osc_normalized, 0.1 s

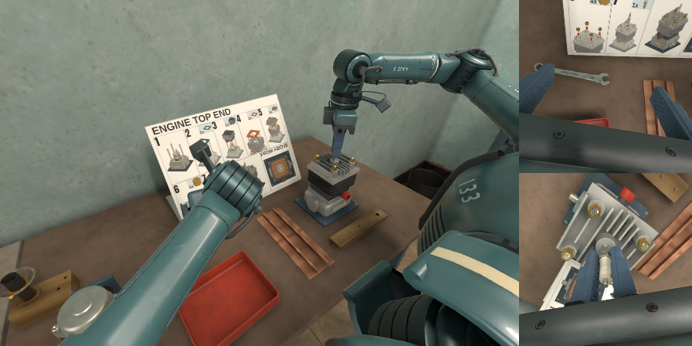R 430 -77 199, 0 -1 -100, -75 67 0, 14. L 433 267 183, 69 -13 -71, -18 -98 1, 110. Base. Camera 70 389 525, 69 -43 -58, -54 -84 -2

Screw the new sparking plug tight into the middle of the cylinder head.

[0.000, 0.000, -0.011, 0.000, 0.000, 0.000, 0.83, 0.000, 0.000, 0.000, 0.000, 0.000, 0.000, -1.00, 0.000, 0.000, 0.000]
